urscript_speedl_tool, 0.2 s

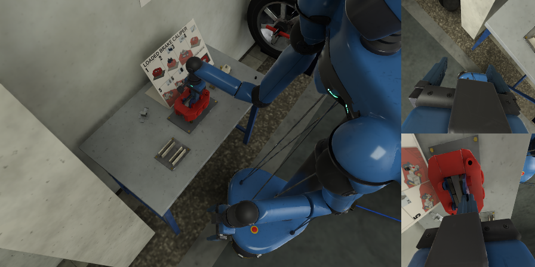R -46 1117 826, -1 100 1, 79 1 -61, 5. L 21 1071 193, -48 88 1, 2 0 100, 94. Base. Camera 1274, -2 88 48, 100 2 0

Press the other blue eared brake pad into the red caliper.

speedl(in_tool([0.000, 0.000, 0.002, 0.00, 0.00, 0.00]), a=5) # right
rq_move(255) # right
speedl(in_tool([0.000, 0.000, 0.000, 0.00, 0.00, 0.00]), a=5) # left
rq_move(0) # left
set_base([0.000, 0.000, 0.00])
